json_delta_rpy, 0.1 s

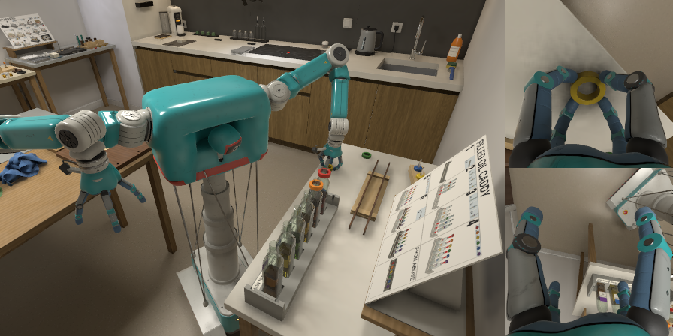R 331 -392 1140, 0 0 -100, 0 100 0, 126, tips 0 -73 123, 72 0 123, 0 72 123, -72 0 123. L 163 499 856, -12 2 -99, -87 -49 9, 41, tips 0 27 123, 28 0 123, 0 -28 123, -26 0 124. Base. Camera 974 -358 1627, -72 40 -57, 50 87 -2

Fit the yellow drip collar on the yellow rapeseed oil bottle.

{"left": {"grip": 0.20, "thumb": {"thumb_x": 0.0, "thumb_y": 2.3, "thumb_z": -0.8}, "ring": {"ring_x": -0.3, "ring_y": 0.0, "ring_z": -1.7}}}
